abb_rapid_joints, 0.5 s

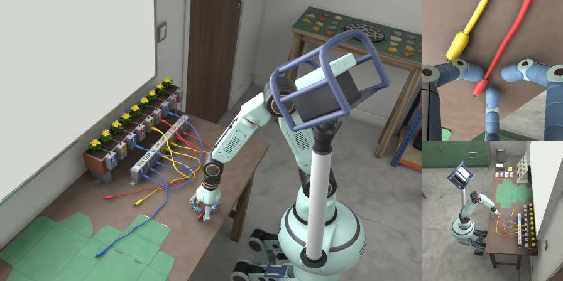R joints -25 15 129 5 23 -160, 310 188 2, 0 13 -99, -100 2 0, 26, tips 0 -21 133, 18 11 132, -19 11 132. Torso joints 137. Base. Camera -55 1090 1228, 29 -70 -65, -89 -44 8
MoveAbsJ [-24.8,14.7,128.8,5.5,22.8,-159.8], vmax, fine, tool0;
g_MoveTo 26.5;
Set_thumb [0.0,-21.2,132.6];
Set_index [18.3,10.5,132.1];
Set_middle [-18.7,10.5,132.3];
Set_torso [137.0];
Set_base [0.0,0.0,0.0];

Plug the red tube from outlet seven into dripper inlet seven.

MoveAbsJ [-24.8,14.7,128.7,5.6,22.8,-160.0], vmax, fine, tool0;
g_MoveTo 15.2;
Set_thumb [0.0,-14.7,132.6];
Set_index [12.7,7.3,132.4];
Set_middle [-12.9,7.8,132.4];
Set_base [0.1,0.0,0.0];
